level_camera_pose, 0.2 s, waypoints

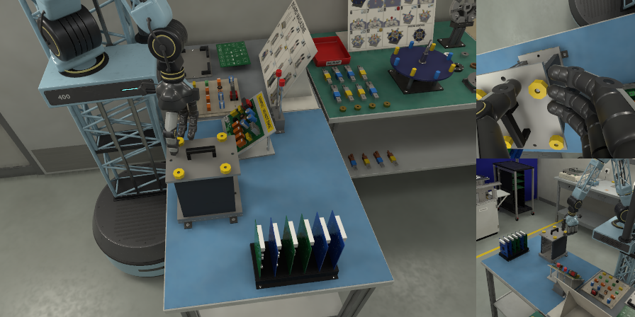R -194 702 725, -3 99 -16, 17 16 97, 40, tips 0 -65 176, 30 -2 168, 0 -2 169, -30 -2 169. Base. Camera 928, -3 75 66, 100 4 0
R452675431497599484517516597040t500500500i500500500m500500500r500500500 B500500500

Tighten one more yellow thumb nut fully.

R452675431497599484518516597035t500508500i500499500m500497497
